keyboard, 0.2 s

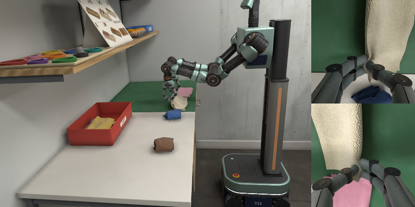R 99 559 1893, 0 100 -7, -98 2 20, 0, tips 0 -16 145, 12 1 146, -12 2 146. L 58 560 1697, 3 100 5, 98 -2 -18, 0, tips 0 13 144, 12 -2 147, -12 -2 145. Base. Camera 630, -2 32 95, 100 7 0

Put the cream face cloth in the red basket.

R> a19 r20 w3 i1 q1 j5 x1 L> a18 r20 w3 i1 j4
